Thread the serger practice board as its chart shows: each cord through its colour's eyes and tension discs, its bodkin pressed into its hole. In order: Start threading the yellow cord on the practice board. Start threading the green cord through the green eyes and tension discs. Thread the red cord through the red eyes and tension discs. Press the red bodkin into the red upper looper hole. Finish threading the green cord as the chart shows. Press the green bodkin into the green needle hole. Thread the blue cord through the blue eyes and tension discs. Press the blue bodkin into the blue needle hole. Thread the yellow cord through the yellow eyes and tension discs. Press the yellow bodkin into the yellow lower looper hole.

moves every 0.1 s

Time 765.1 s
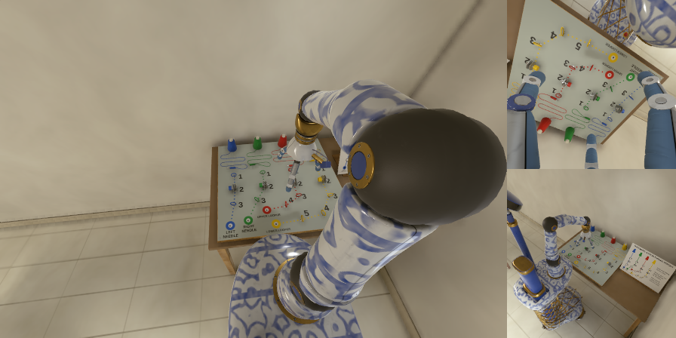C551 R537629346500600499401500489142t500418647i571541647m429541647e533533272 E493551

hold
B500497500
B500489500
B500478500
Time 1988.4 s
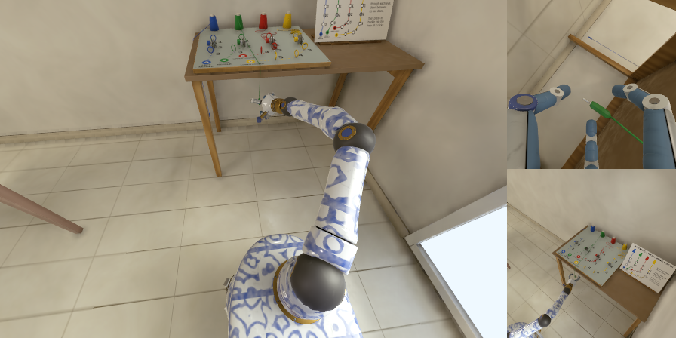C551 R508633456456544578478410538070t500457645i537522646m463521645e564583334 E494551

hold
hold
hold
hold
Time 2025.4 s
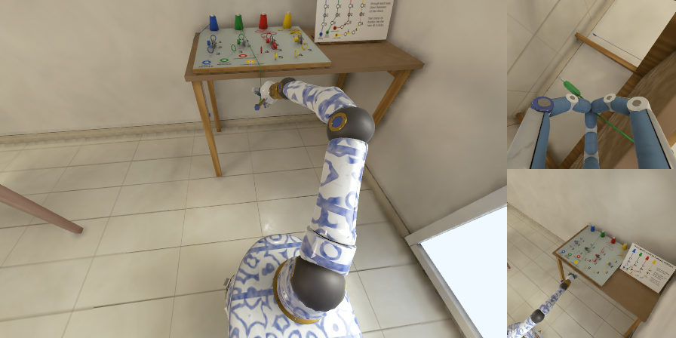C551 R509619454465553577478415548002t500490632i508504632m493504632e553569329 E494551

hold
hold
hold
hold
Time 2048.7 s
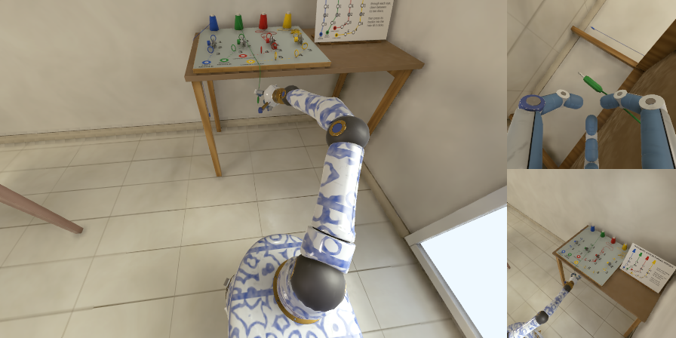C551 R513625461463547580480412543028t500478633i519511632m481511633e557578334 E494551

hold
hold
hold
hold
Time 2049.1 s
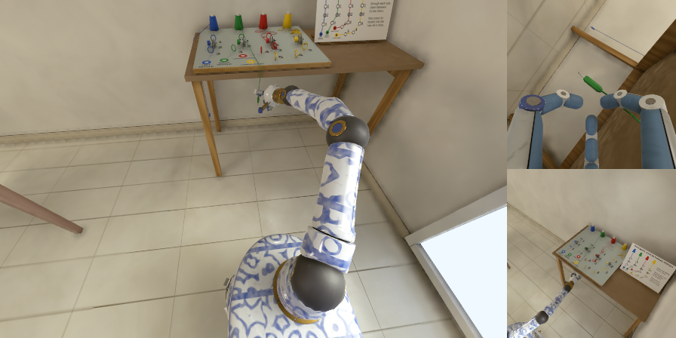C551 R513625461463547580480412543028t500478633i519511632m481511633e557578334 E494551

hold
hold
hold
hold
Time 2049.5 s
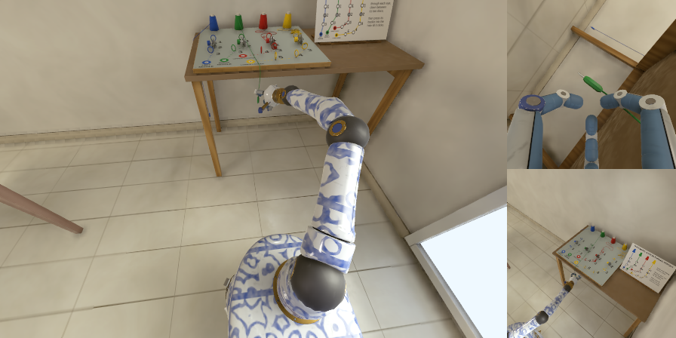C551 R513625461463547580480412543028t500478633i519511632m481511633e557578334 E494551

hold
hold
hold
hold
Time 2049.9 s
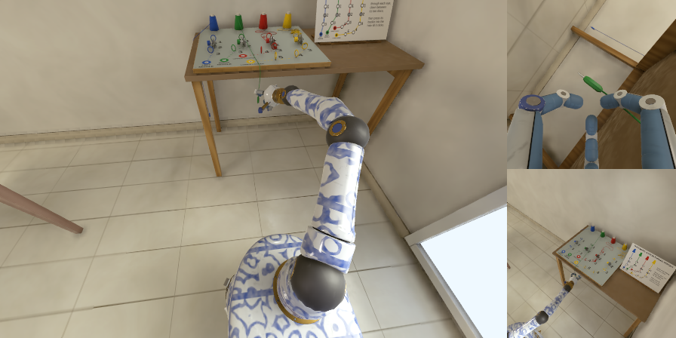C551 R513625461463547580480412543028t500478633i519511632m481511633e557578334 E494551

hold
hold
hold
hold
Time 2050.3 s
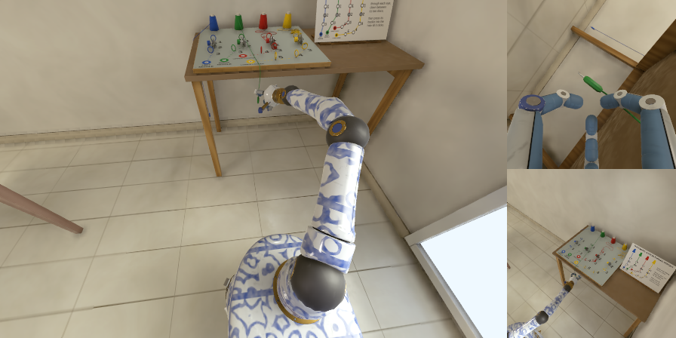C551 R513625461463547580480412543028t500478633i519511632m481511633e557578334 E494551

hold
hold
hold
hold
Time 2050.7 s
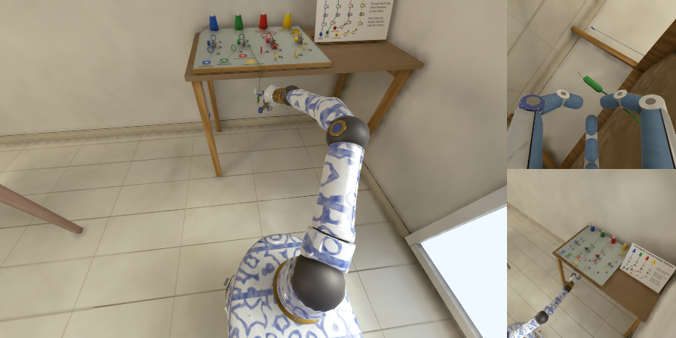C551 R513625461463547580480412543028t500478633i519511632m481511633e557578334 E494551

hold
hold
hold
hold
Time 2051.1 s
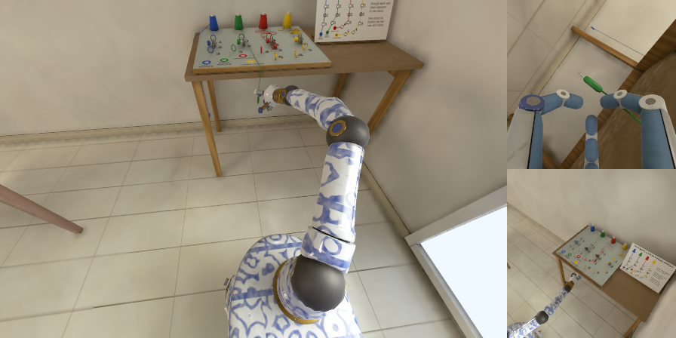C551 R513625461463547580480412543028t500478633i519511632m481511633e557578334 E494551

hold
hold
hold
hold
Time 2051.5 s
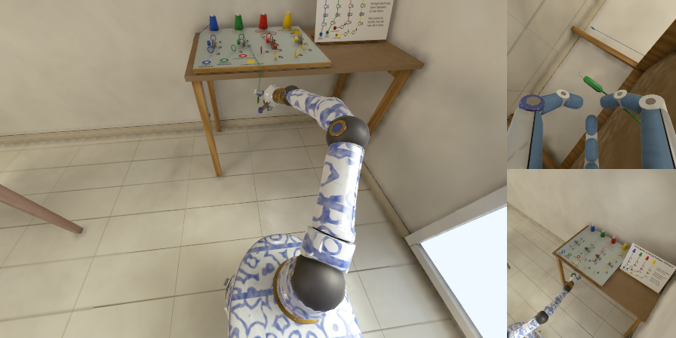C551 R513625461463547580480412543028t500478633i519511632m481511633e557578334 E494551

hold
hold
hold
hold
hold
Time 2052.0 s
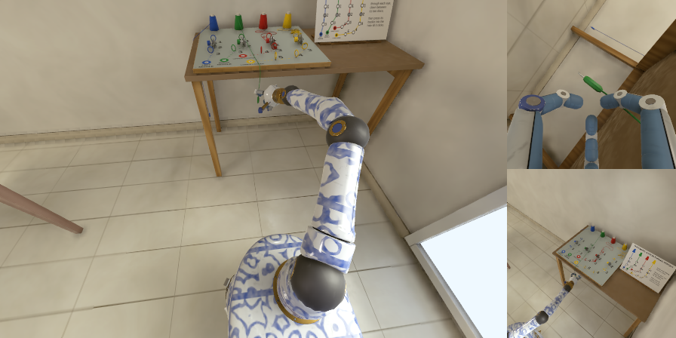C551 R513625461463547580480412543028t500478633i519511632m481511633e557578334 E494551

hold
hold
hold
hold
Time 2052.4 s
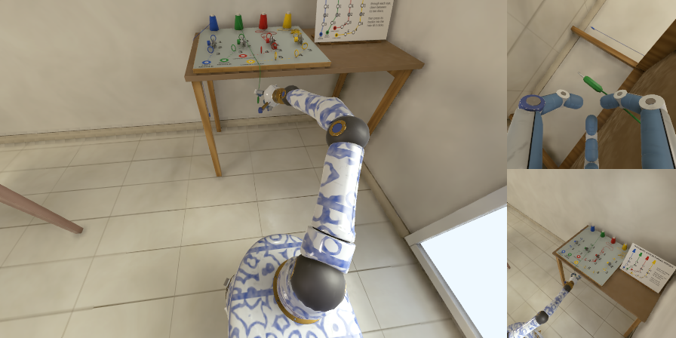C551 R513625461463547580480412543028t500478633i519511632m481511633e557578334 E494551

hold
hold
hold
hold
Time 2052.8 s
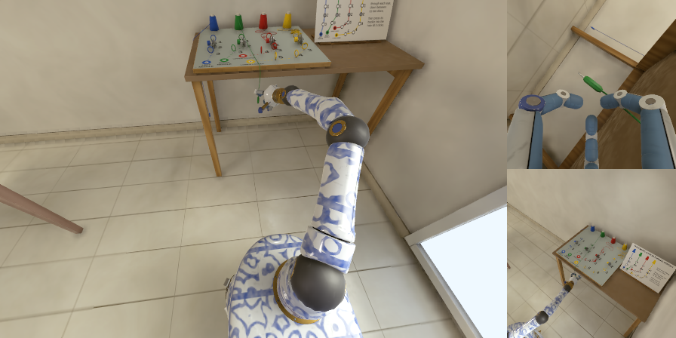C551 R513625461463547580480412543028t500478633i519511632m481511633e557578334 E494551

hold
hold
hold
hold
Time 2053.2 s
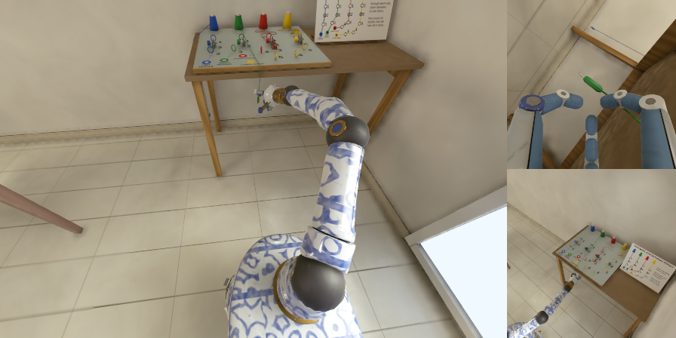C551 R513625461463547580480412543028t500478633i519511632m481511633e557578334 E494551

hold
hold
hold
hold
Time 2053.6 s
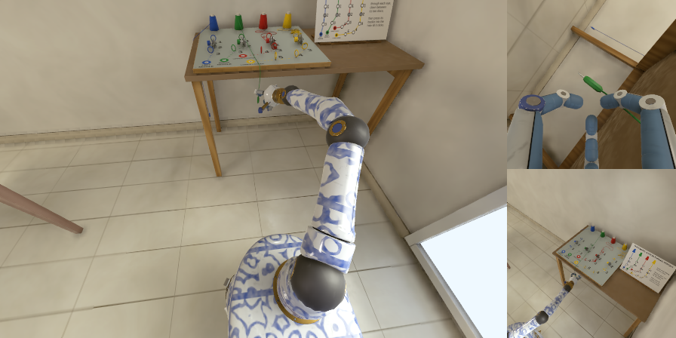C551 R513625461463547580480412543028t500478633i519511632m481511633e557578334 E494551

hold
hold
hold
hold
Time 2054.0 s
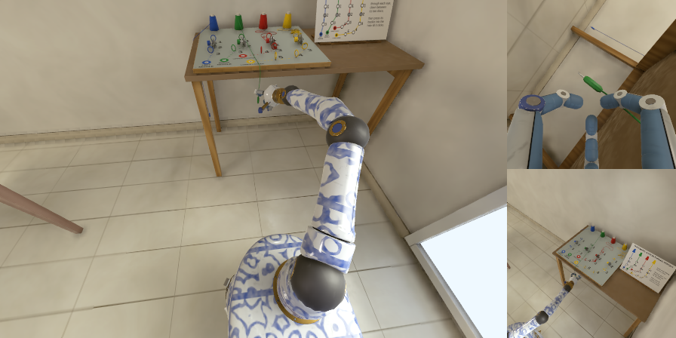C551 R513625461463547580480412543028t500478633i519511632m481511633e557578334 E494551

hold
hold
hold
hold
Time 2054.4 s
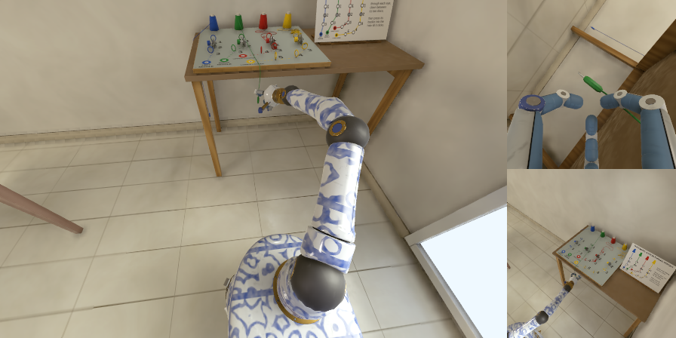C551 R513625461463547580480412543028t500478633i519511632m481511633e557578334 E494551

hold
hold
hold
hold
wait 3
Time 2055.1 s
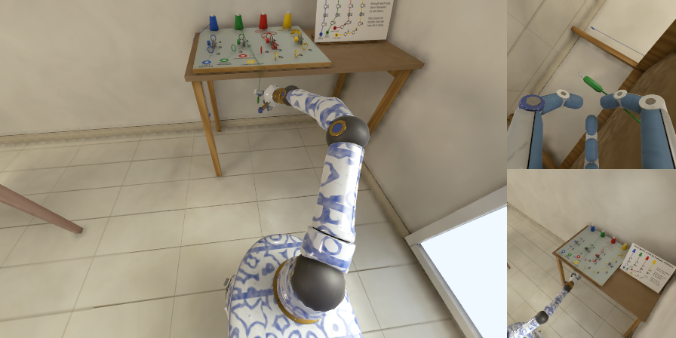C551 R513625461463547580480412543028t500478633i519511632m481511633e557578334 E494551

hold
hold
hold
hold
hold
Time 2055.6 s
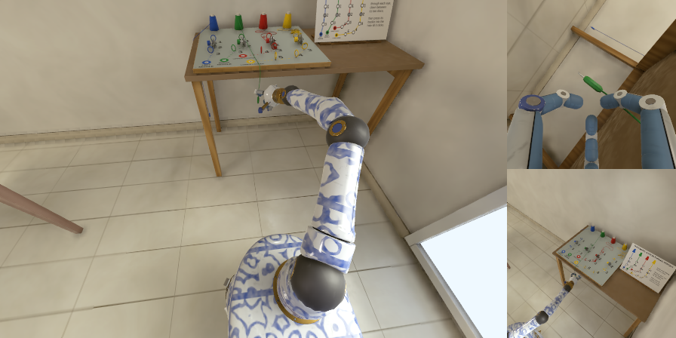C551 R513625461463547580480412543028t500478633i519511632m481511633e557578334 E494551

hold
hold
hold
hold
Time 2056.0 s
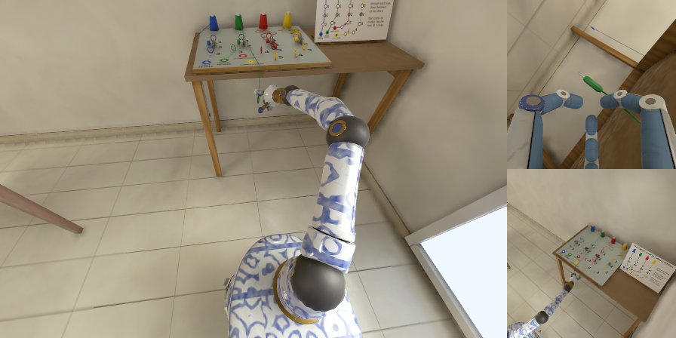C551 R513625461463547580480412543028t500478633i519511632m481511633e557578334 E494551

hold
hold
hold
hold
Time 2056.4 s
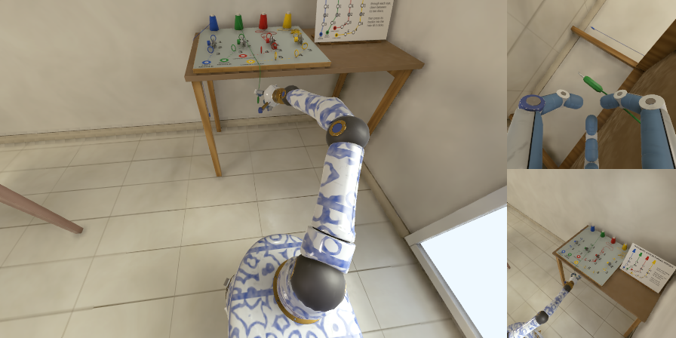C551 R513625461463547580480412543028t500478633i519511632m481511633e557578334 E494551

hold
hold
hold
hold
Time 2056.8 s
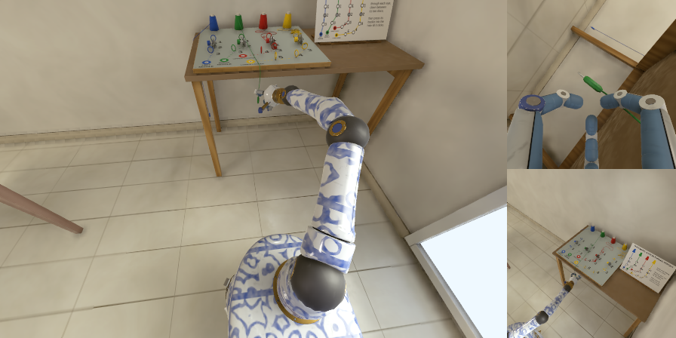C551 R513625461463547580480412543028t500478633i519511632m481511633e557578334 E494551

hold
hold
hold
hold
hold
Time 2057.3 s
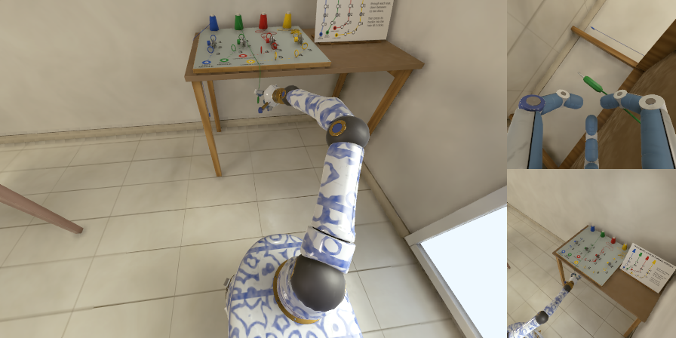C551 R513625461463547580480412543028t500478633i519511632m481511633e557578334 E494551

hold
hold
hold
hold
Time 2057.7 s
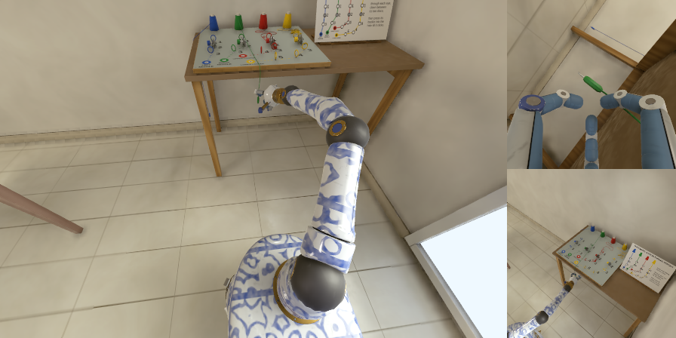C551 R513625461463547580480412543028t500478633i519511632m481511633e557578334 E494551

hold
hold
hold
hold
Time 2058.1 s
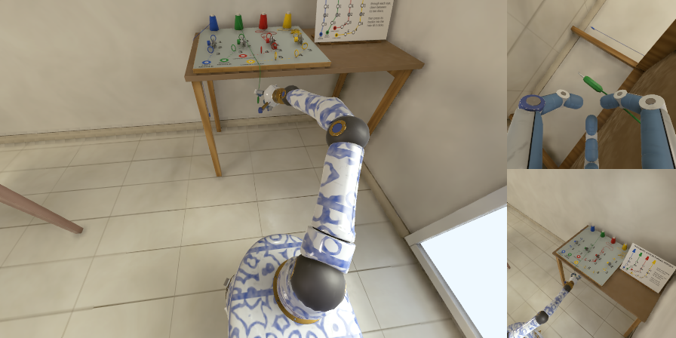C551 R513625461463547580480412543028t500478633i519511632m481511633e557578334 E494551

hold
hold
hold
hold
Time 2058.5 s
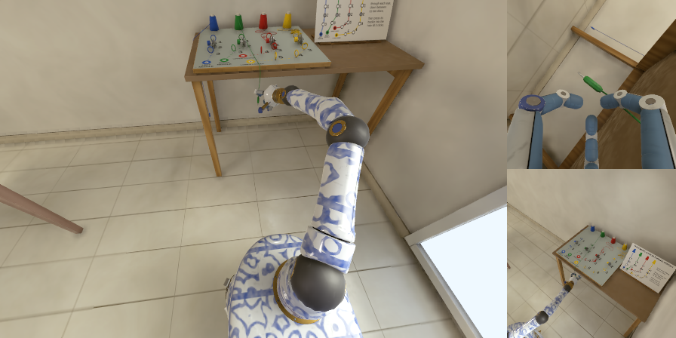C551 R513625461463547580480412543028t500478633i519511632m481511633e557578334 E494551

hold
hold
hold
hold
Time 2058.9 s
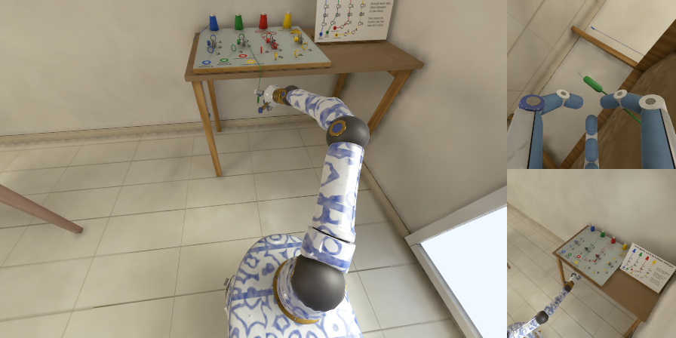C551 R513625461463547580480412543028t500478633i519511632m481511633e557578334 E494551

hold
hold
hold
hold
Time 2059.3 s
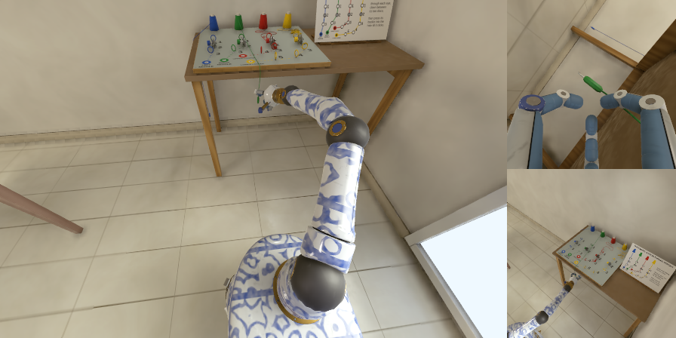C551 R513625461463547580480412543028t500478633i519511632m481511633e557578334 E494551

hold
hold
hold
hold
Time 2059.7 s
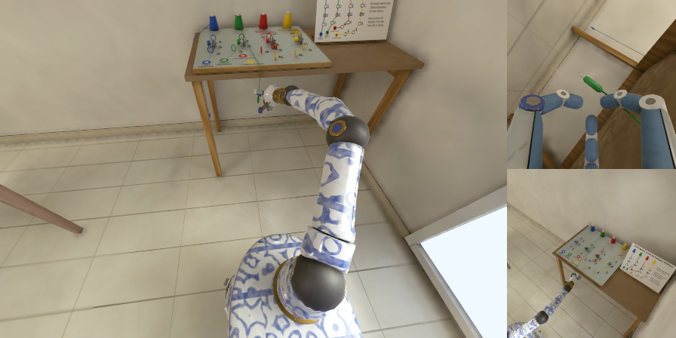C551 R513625461463547580480412543028t500478633i519511632m481511633e557578334 E494551

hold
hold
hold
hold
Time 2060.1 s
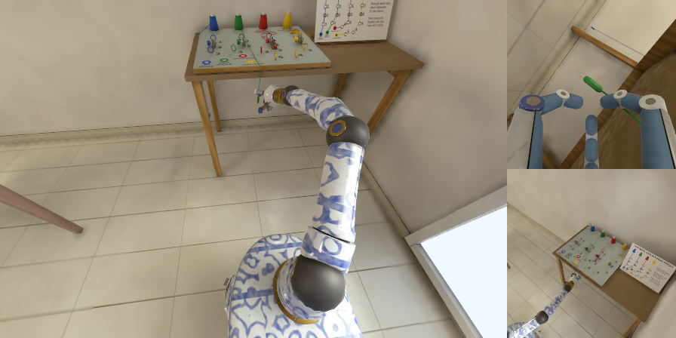C551 R513625461463547580480412543028t500478633i519511632m481511633e557578334 E494551

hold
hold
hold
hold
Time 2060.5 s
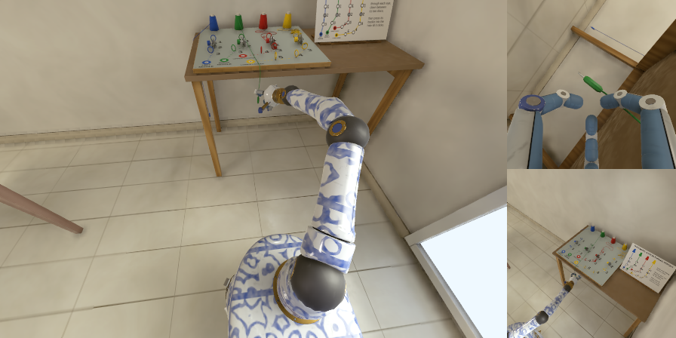C551 R513625461463547580480412543028t500478633i519511632m481511633e557578334 E494551

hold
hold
R500500499
hold
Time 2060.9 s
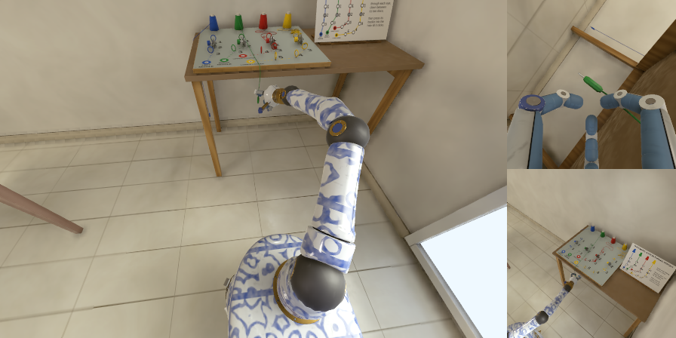C551 R513625460463547580480412543028t500478633i519511632m481511633e557578334 E494551

R501499499
hold
hold
R500500499
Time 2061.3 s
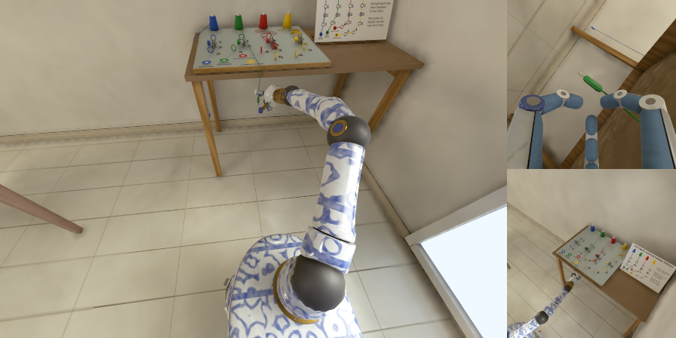C551 R513625460463547580480412543028t500478633i519511632m481511633e558578334 E494551

hold
R500500499
R500500499
hold
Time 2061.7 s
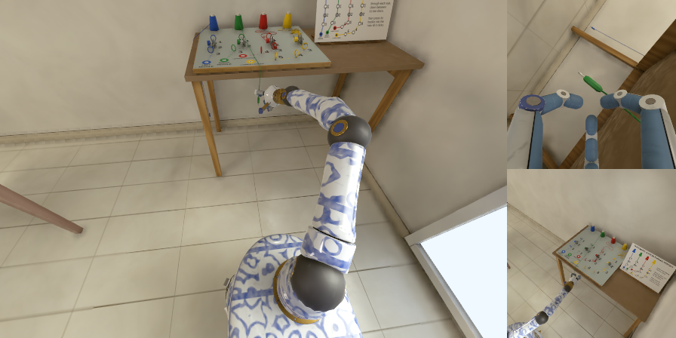C551 R513625460463547580480412543028t500478633i519511632m481511633e558577333 E494551

R501500499
hold
R500499499
R500499499
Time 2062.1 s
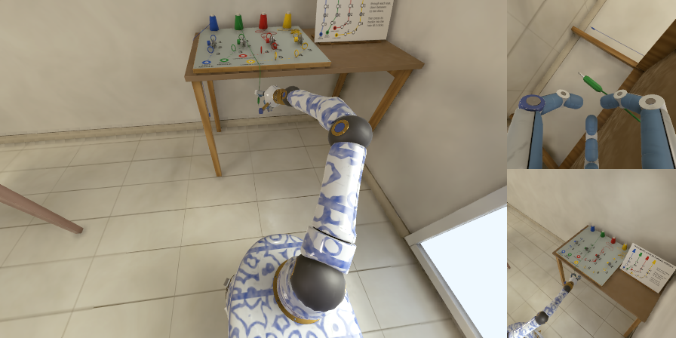C551 R513625459463547580480412543028t500478633i519511632m481511633e558577333 E494551

hold
R500500499
R500500498
hold
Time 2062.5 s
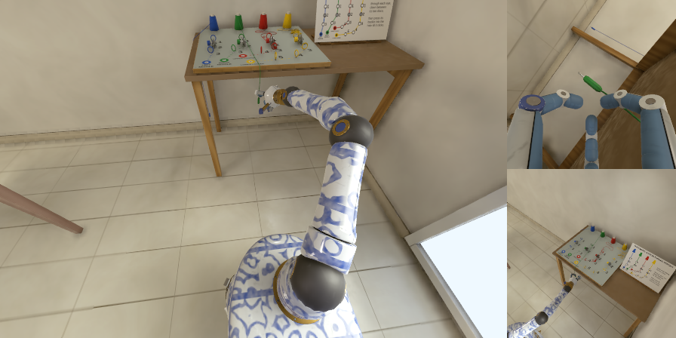C551 R513625459463547580480412543028t500478633i519511632m481511633e558577333 E494551

hold
R501500499
hold
hold
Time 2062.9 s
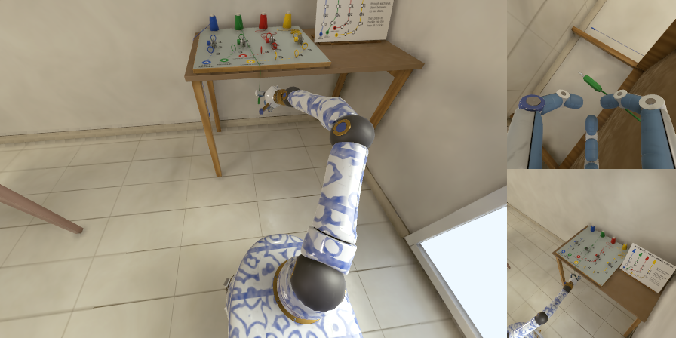C551 R514625459463547580480412543028t500478633i519511632m481511633e559576333 E494551

R500500499
hold
R501499499
R501499499
